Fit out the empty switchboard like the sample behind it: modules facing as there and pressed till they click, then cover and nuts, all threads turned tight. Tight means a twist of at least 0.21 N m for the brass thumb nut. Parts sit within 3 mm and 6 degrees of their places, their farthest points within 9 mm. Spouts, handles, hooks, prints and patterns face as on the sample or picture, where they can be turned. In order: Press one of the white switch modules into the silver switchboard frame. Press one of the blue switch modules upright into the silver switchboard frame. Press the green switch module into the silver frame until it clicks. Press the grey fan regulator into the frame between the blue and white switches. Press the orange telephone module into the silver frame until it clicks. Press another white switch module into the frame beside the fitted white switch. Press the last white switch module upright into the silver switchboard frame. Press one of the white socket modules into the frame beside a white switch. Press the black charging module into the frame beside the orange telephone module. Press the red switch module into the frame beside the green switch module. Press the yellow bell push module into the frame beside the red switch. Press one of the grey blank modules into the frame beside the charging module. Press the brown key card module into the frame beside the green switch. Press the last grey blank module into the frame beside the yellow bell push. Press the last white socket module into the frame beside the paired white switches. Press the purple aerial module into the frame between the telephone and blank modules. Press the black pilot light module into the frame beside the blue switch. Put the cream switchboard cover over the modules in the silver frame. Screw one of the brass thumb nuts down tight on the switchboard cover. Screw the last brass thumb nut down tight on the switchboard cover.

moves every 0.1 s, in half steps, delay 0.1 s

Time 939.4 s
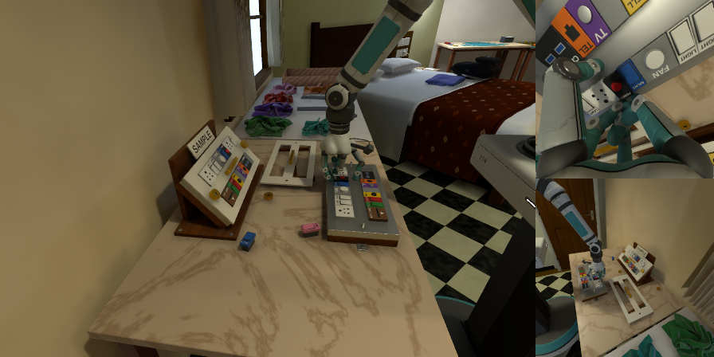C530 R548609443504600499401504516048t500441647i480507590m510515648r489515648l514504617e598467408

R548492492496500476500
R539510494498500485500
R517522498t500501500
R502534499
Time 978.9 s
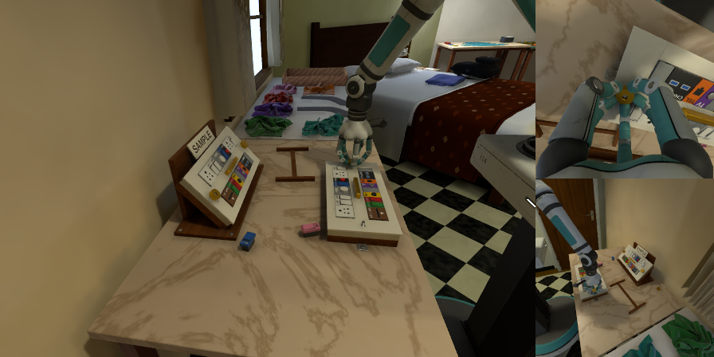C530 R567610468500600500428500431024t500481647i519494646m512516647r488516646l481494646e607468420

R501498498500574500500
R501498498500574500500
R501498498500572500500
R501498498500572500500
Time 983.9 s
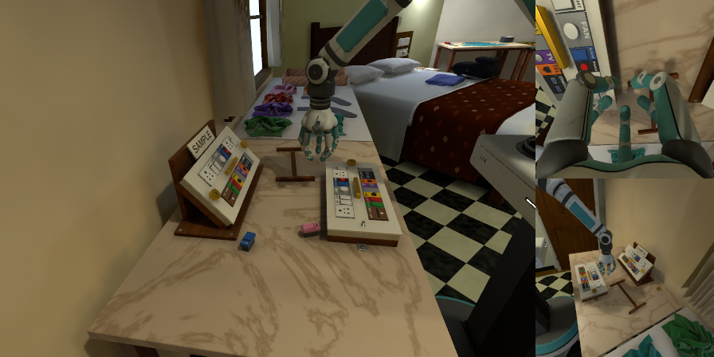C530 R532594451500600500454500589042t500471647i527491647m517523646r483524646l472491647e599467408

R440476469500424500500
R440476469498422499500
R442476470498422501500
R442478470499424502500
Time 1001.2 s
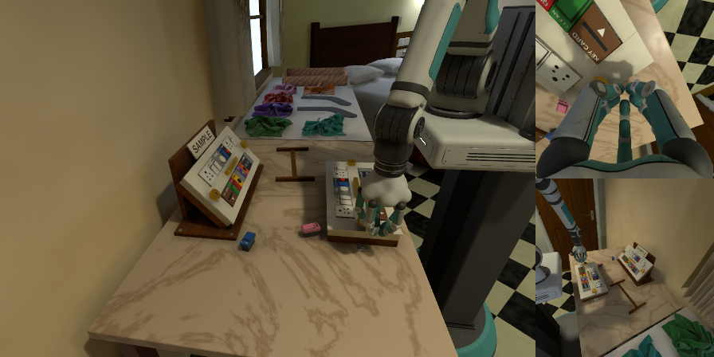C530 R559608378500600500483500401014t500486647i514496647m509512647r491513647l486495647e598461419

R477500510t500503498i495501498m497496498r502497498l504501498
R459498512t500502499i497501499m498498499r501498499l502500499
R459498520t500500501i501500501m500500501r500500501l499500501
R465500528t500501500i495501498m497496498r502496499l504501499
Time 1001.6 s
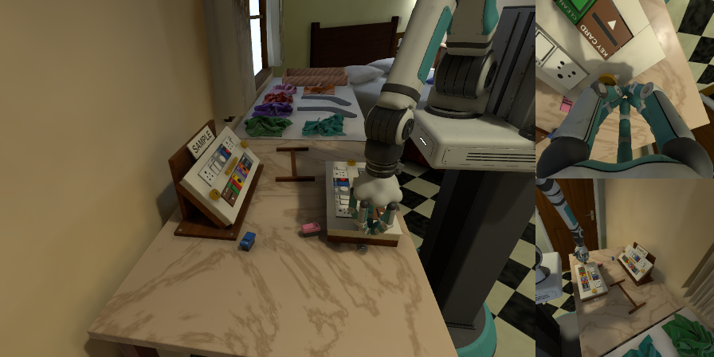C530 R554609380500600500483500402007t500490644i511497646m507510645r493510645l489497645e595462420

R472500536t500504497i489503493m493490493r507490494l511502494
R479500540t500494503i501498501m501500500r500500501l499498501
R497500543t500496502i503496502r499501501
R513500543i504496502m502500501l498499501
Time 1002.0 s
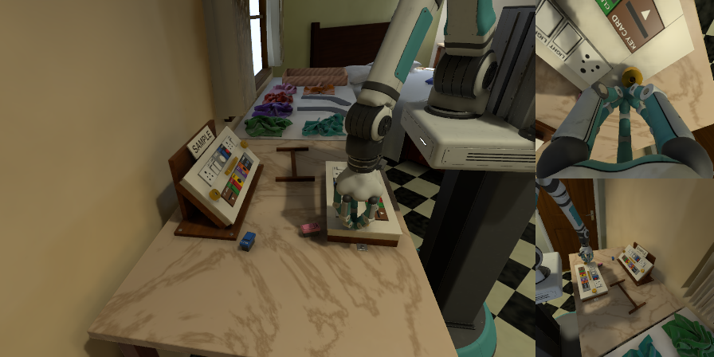C530 R547609386500600500483500402006t500490645i509499645m506511646r493509646l489497645e592462422

R526500542i506496503
R529500537i506496503
R539500523m503497500
R548502507i500500501
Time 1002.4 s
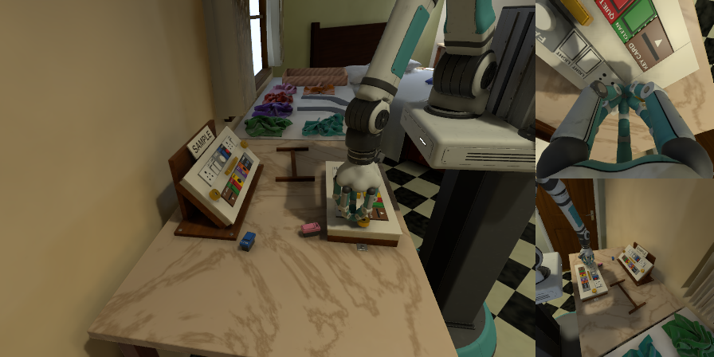C530 R549609394500600499482499402011t500487647i513496646m502513646r490510647l487496647e594460427

R549502495500500500500i499501500m507501503
R543500487m508504504
R532500475m505503502r503502500
R519500462m500501500r505506501
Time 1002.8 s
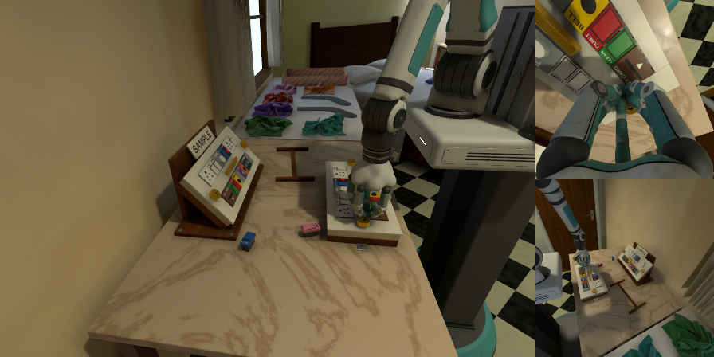C530 R559609394500600500482500402010t500487647i513495647m508510647r488505645l487493647e599458427

R508500455r501507503
R501500457r499510504
R483498464r499505502l500504500
R465498470r499501501l498504501
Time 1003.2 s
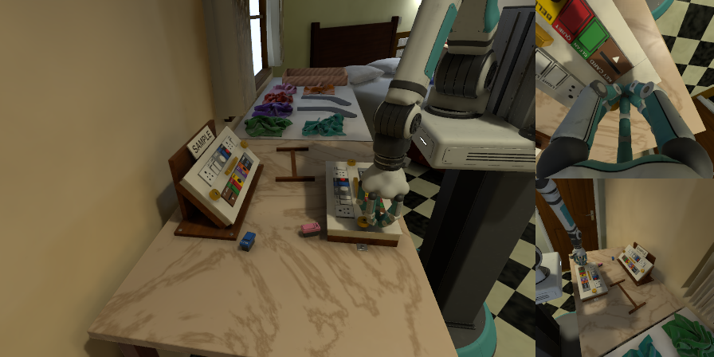C530 R562609386500600501482501402011t500486647i513496647m509511647r493511646l490490646e599459422

R454500477r499498500l495504502
R457502490l494502503
R455502506t500497502
R464502525t500496502l499499501
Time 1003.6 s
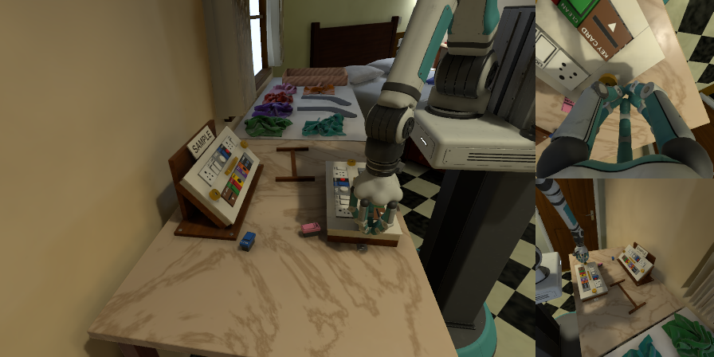C530 R554609380500600500482500402009t500490645i513496647m508511647r492512647l488497646e596462420

R472500536l500499500
R479500538t500493504
R495500540t500498501l501500499
R513500543i501495501
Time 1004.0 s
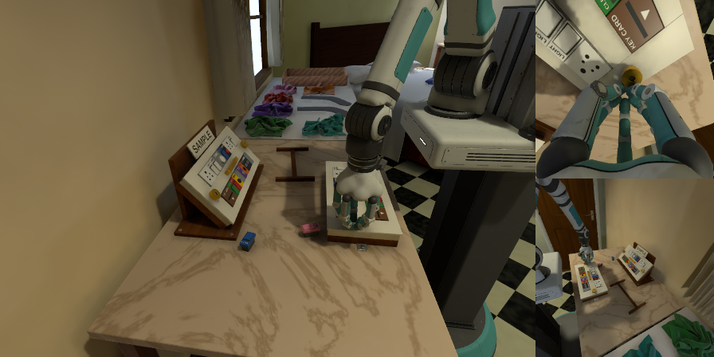C530 R547609386500600499482499402012t500486647i511500646m507513647r492511647l487496647e592462423

R523500544t500502499i503495502l501500500
R529500537i505495503
R537500523i503498501m503497500
R548500507i501500501m504498501
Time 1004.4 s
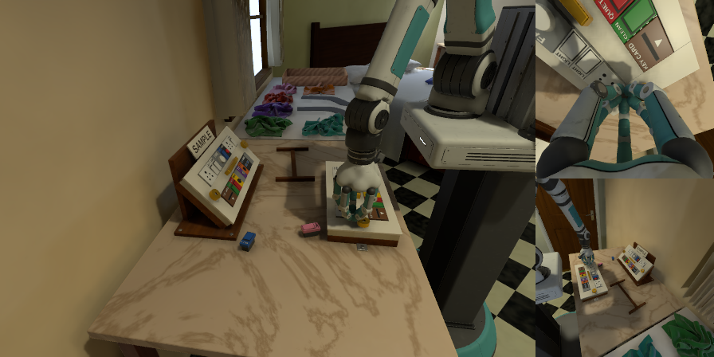C530 R549609394500600499482499402012t500486647i512495646m502513646r490511647l487496647e594460427

R549500495i500501500m506500502
R544500489m507503503
R532500475r503502500
R517498461m501501501
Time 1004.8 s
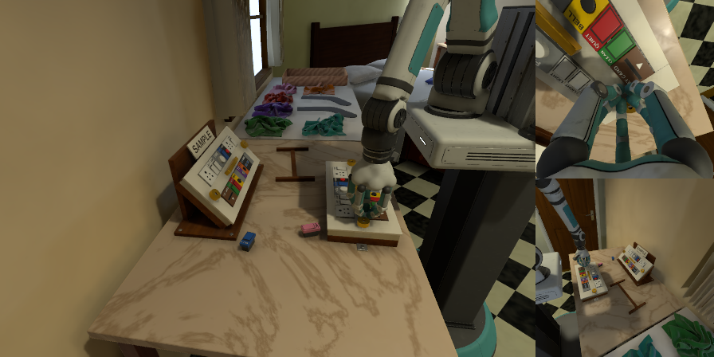C530 R559609394500600500482500402010t500486647i513495647m507509646r488506646l487494647e599458427

R508500456m499500500r502506502
R503500459r500507503
R485500465l499504500
R467498470r499501500
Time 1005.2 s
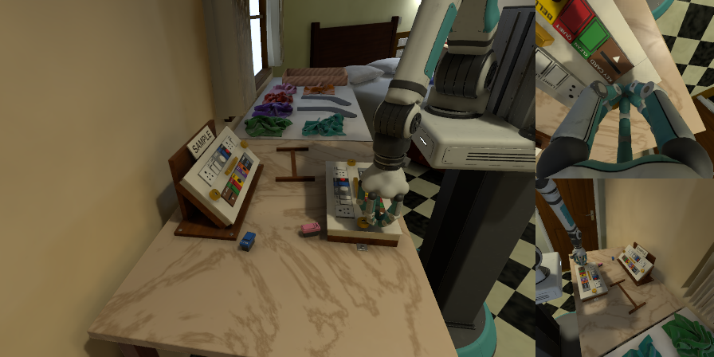C530 R562609386500600500482501402011t500486647i513496647m509511647r493510646l490492646e599459423

R454498477t500501499r499499500l495504501
R458502488
R450502501l495500502
R440502517
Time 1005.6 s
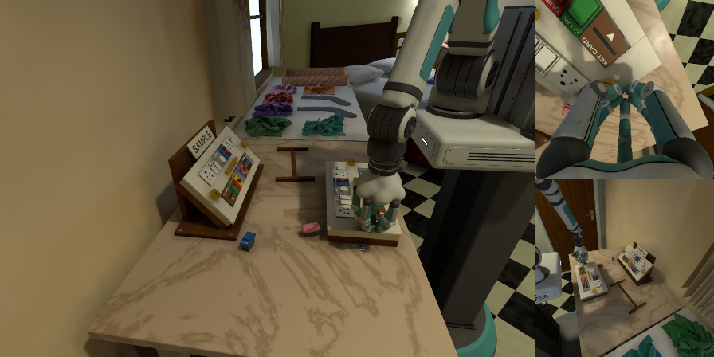C530 R557609381502600501481501402011t500487646i513496647m508511647r492511647l489497646e596461420

R428498528t500497502l500499501
R420492534t500492505l500496501
R505502504501502496500t500488506 B500500500
Rt500497502
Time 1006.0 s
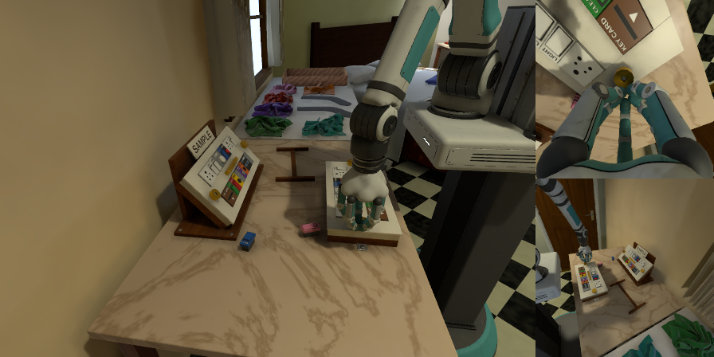C530 R547608385501600499481499402010t500489646i515499647m508511647r492512647l487497647e592463422

Rt500501500
Rt500504499
R543508501t500505498i503499502l500501500
R541508501t500506497i503499501
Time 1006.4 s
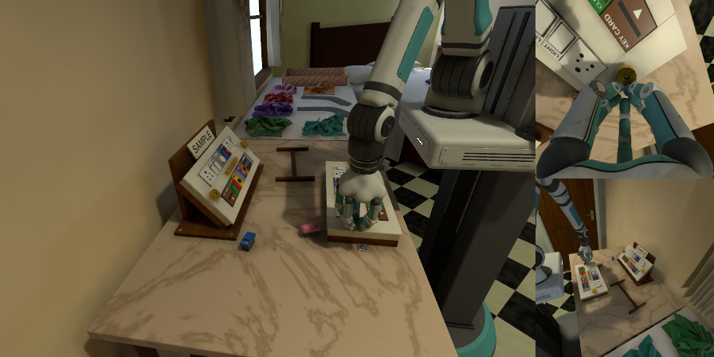C530 R548609383501600500483500402014t500482649i511496646m508511647r492511647l487495647e594462421

R537508502500508494500t500508496
R535504501t500509496
R533500501t500511495i502500501
R534496499502510492500t500512494i501500500
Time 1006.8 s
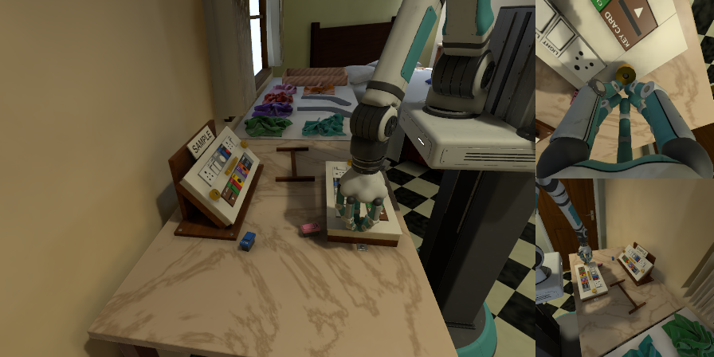C530 R548608383500600500484500401015t500480649i513495647m508511647r492511647l487496647e594462421

R535490499502510494500t500514493i499500500
R537488500t500516492
R537488502t500517492
Rt500517491
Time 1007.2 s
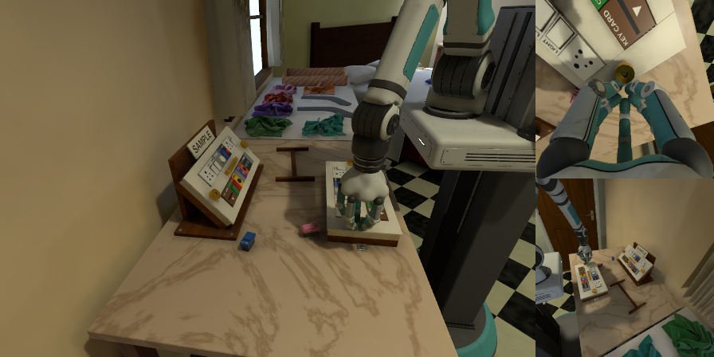C530 R549607382498600499484499401015t500480649i513495647m508511647r492511647l487496647e596461422

Rt500518490
R535494501t500518490
R531494502t500519489
R524496504503508490500
R515494504t500519488
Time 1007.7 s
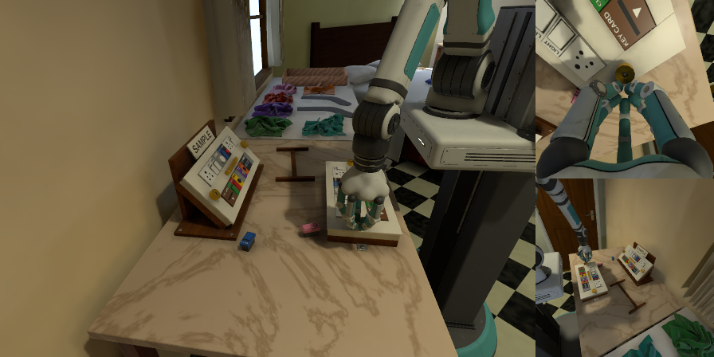C530 R549607383498600499484499401013t500483649i513495647m508511647r492511647l487496647e596461422

R507492504t500518488
R499490502t500509495
R489494503t500492506
R491494502t500487508
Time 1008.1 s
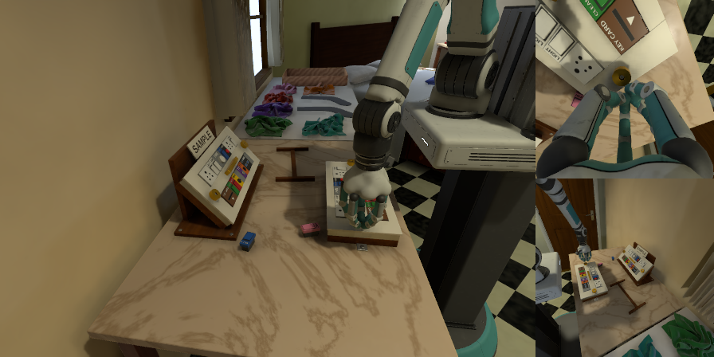C530 R550606383501600501482501402002t500500638i513495647m508511647r492511647l487496647e595461422

Rt500489506
Ri499501499
hold
hold
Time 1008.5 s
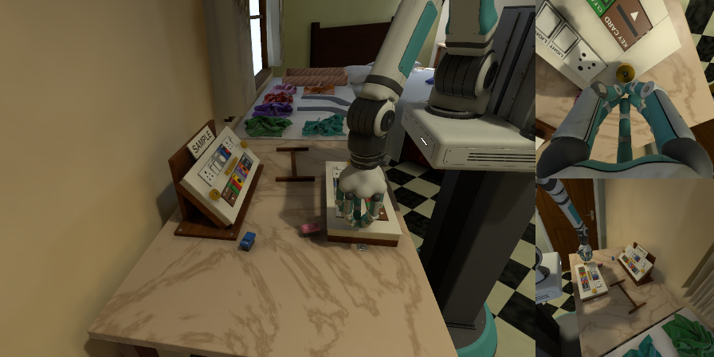C530 R548606383502600500481501402010t500488646i513495647m508511647r492511647l486496647e594461422

hold
hold
R501498502
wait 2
R508498508499492504500t500498501i501500500m500501500r499501500l499499500
R513498512498484506500t500495501i504499500m502504500r497504500l496498500
R517496513499478504500t500492500i507498500m505507500r495506500l493497500
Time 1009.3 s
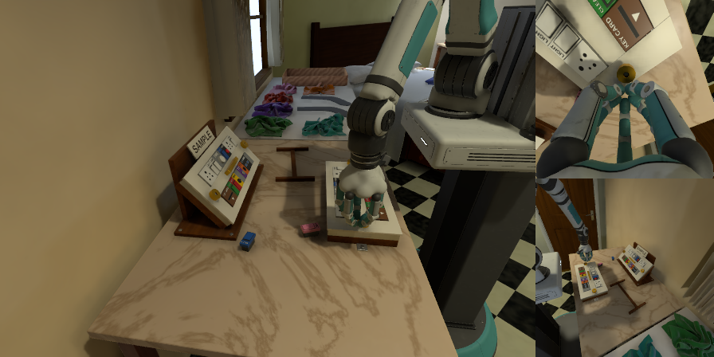C530 R549606384501600500483501401011t500487646i513496647m508511647r492511647l487496647e595461423

R519498515500476500500t500490500i510497500m506509500r494508500l490497500
R519500515500474500500t500490500i510497500m506509500r494508500l490497500
R517502513500474500500t500493500
R512502509500474500500
